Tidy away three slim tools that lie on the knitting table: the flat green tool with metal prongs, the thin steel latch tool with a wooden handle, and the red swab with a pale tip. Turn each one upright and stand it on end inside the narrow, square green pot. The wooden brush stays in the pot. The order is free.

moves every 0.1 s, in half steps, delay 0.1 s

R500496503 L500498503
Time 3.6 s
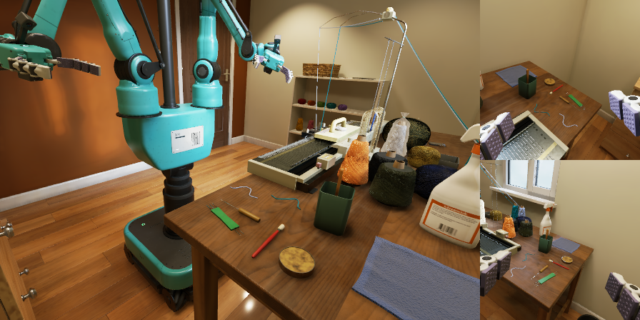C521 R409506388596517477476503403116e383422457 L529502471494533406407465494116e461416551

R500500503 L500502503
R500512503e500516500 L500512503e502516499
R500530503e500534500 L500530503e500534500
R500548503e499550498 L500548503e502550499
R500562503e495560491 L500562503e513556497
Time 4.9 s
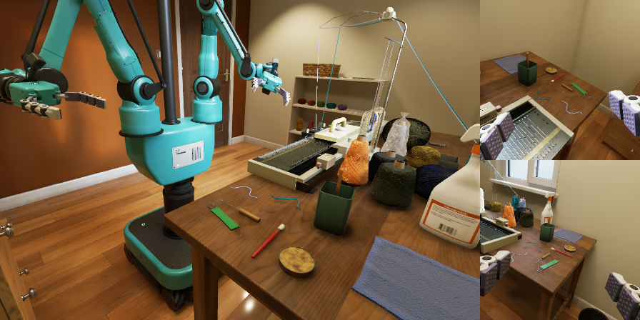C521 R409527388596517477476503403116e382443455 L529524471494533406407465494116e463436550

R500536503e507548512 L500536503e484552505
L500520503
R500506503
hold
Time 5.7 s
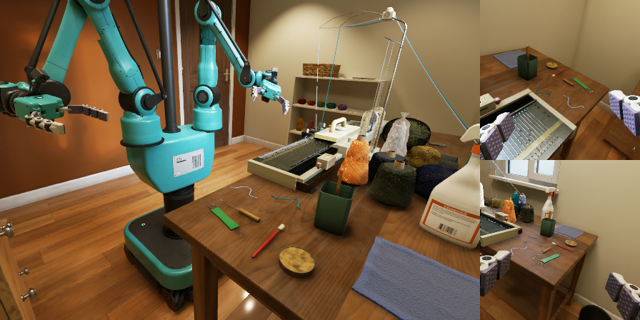C521 R409534388596518477476502403116e383451457 L529531471494533406407465494116e461445551

R586518499438500534492
R594522500428500541500
R596526498424498545494
R591530499423494548500
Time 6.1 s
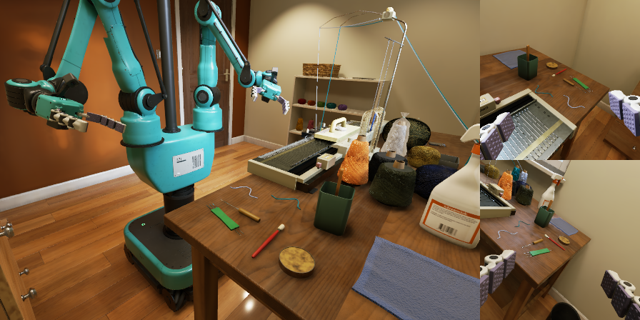C521 R422537387592525471479469407108e390448462 L529531471494533406407465494116e460445551

R588534499426492551493
R584536500427490553500 L498498501
R582538501428488557493
R580538501429484559500
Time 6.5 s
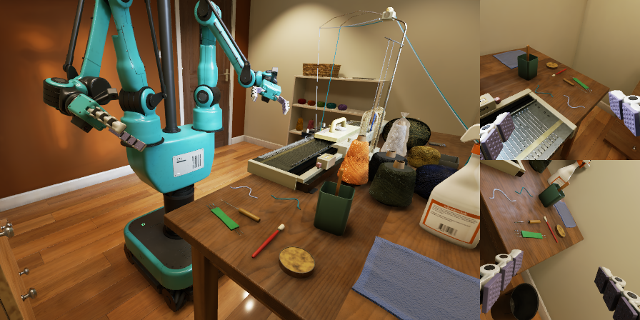C521 R437543386586535462496431428094e396446469 L529531471494533406407465494116e460445551

R580538501432482559493
R578536499434478562500
R578536499437476562493
R578536499440474566500
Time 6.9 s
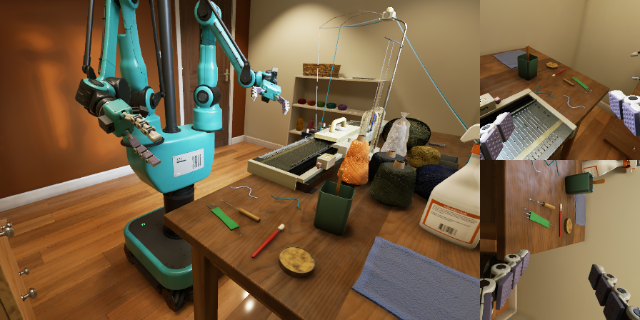C521 R450549386577545454527413459080e401445473 L529531471494533406407465494116e460445551

R580538501442472566492
R581536500445468566500
R581536500448466567494
R580538498451462567500
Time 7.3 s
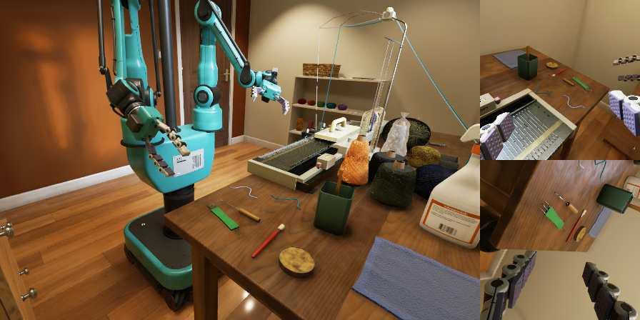C521 R463556386565556449562421494065e404445473 L529531471494533406407465494116e460445551

R577540498454460567494
R574544497458458569500
R567546495462456568500
R561552493466456567497
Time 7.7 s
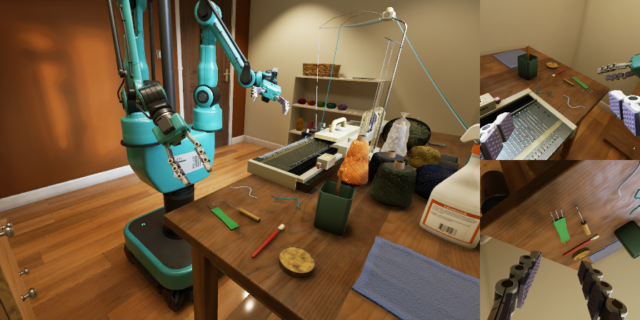C521 R475563385554564446584452527052e410447468 L529531471494533406407465494116e460445551

R548554490471456564500
R535550490477462551500
R521540491485470540500
R511524494
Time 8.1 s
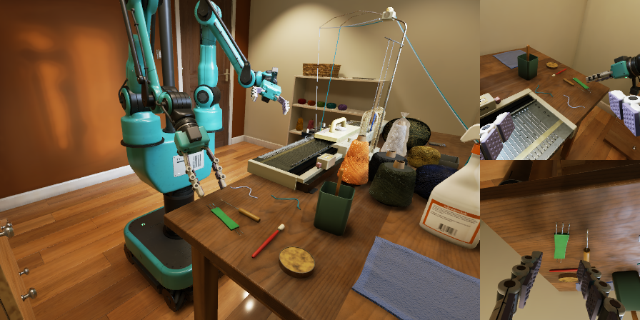C521 R484572384543572445585490552049e420450461 L529531471494533406407465494116e460445551

R503512498497492512500
hold
hold
hold
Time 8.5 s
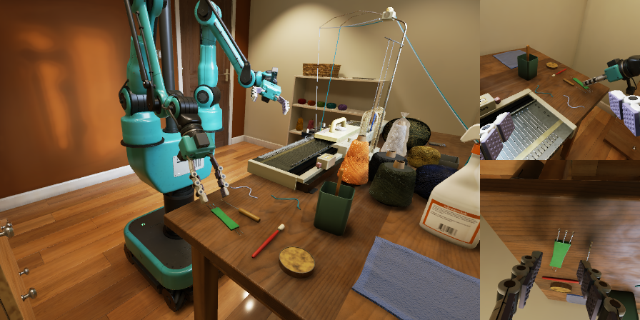C521 R486575383539574446581500559049e424452458 L529531471494533406407465494116e460445551

hold
hold
R498496501
R497494502
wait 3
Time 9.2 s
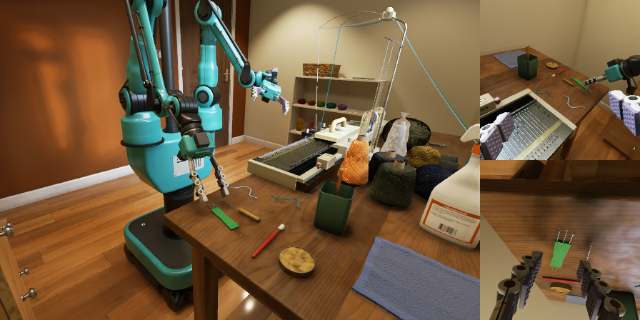C521 R485575383539574446581500559049e423451459 L529531471494533406407465494116e460445551

hold
R500498500500500500496
R500502497
R503506495
R502508493499498498500
R502510493499498498497
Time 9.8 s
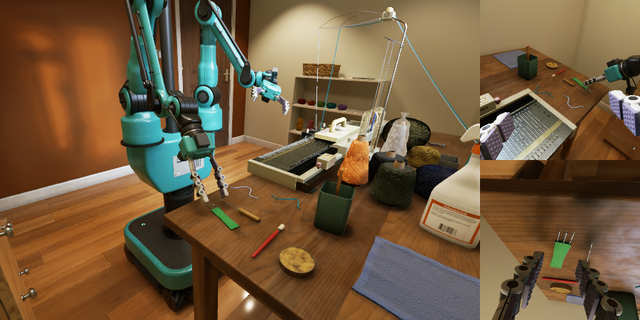C521 R486576382539574446581500559045e424452458 L529531471494533406407465494116e460445551

R503510495
R503510495
R503510495
R502510496
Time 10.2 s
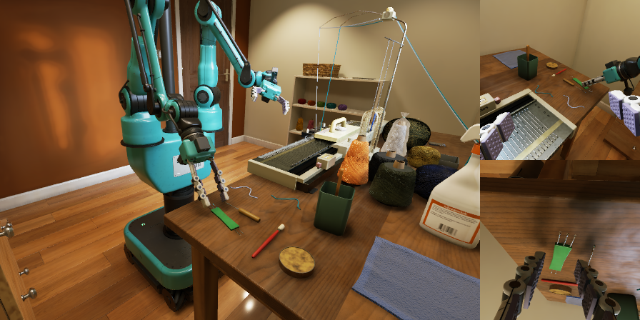C521 R486578381540574446580500560042e426453455 L529531471494533406407465494116e460445551

R500512497
R500512497
R499512498
R500512500
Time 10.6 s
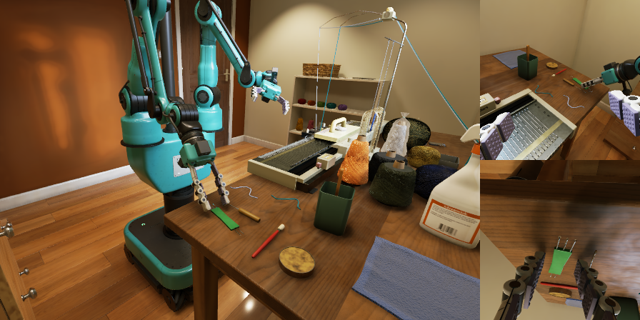C521 R487580381540574446580500560042e428455453 L529531471494533406407465494116e460445551

R500512500
R500512500
R498496501500500500497
hold
